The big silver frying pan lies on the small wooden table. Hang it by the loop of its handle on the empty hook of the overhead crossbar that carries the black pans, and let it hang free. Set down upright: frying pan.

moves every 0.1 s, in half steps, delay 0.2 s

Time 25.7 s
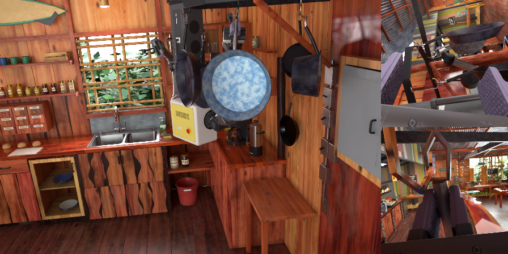C518 R549504598499456410401491505016e575594672 L444530773507503400537593505094e466571884

R507522519
R504526516498502501500
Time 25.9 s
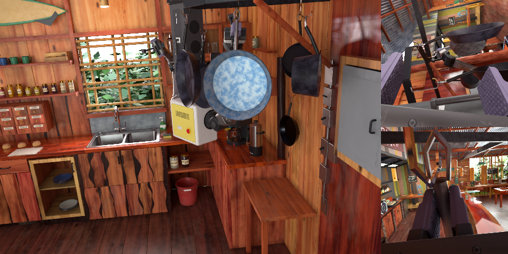C518 R550505601499456410400491505016e578596672 L444530773507503400537593505094e466571884

R504528509
R502522506
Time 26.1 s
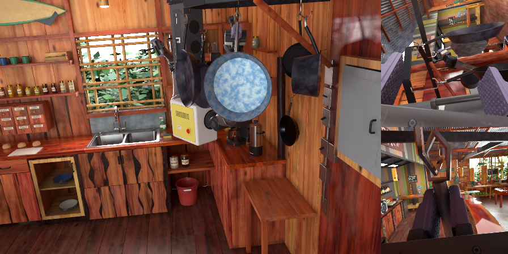C518 R550507604499456410401491505016e580599671 L444530773507503400537593505094e466571884

R500516500498500501500
R499506498
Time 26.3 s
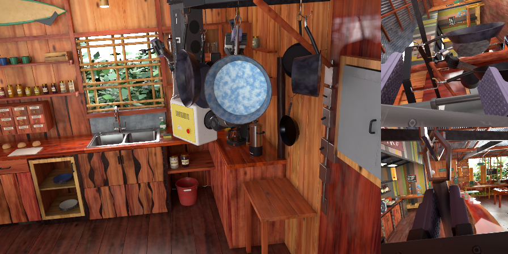C518 R551511605499455410401491506016e582603669 L444530773507503400537593505094e466571884

hold
hold
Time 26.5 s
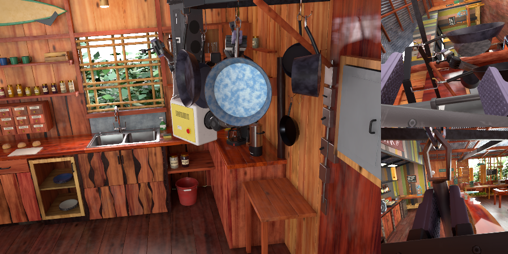C518 R551513605499455411401491506016e583605669 L444530773507503400537593505094e466571884

R502502499501500502529
hold
